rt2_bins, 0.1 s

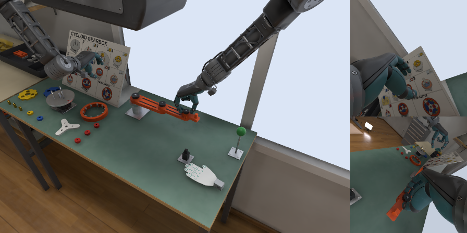R 285 -29 932, 1 1 -100, -29 96 0, 27, tips 15 26 124, 24 67 125, 6 68 125, -10 41 60. L 221 398 1018, 51 15 -85, -81 -25 -53, 52, tips 15 -14 124, 24 -81 126, 7 -80 125, -10 -40 66. Base. Camera -370 -406 1555, 63 41 -66, 55 -84 0

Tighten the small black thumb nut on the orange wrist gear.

0 128 128 128 128 128 169 184 128 128 128 128 129 128 128 128 128 128 128 130 128 128 128 128 128 128 116 128 128 128 128 128 128 128 128 128 128 128 128 128 128 128
